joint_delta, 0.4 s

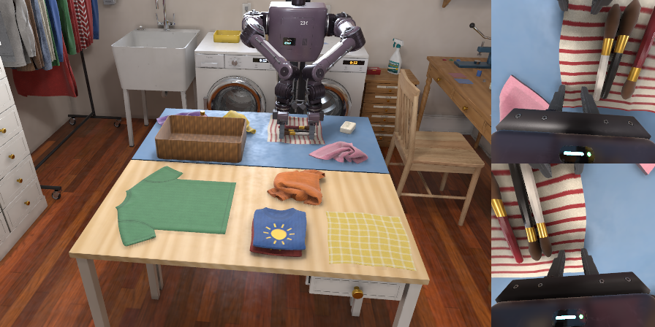R joints 94 -1 -124 51 -65 24 56, 601 -45 32, 0 0 -100, 100 0 0, 31. L joints 93 7 -118 56 -68 17 52, 598 89 33, 0 1 -100, -100 0 0, 30. Torso joints 704. Base. Camera 2268 -43 870, -85 -8 -51, -10 99 0

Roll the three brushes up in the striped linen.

R479492494481512495497500 L479489492474515496493500
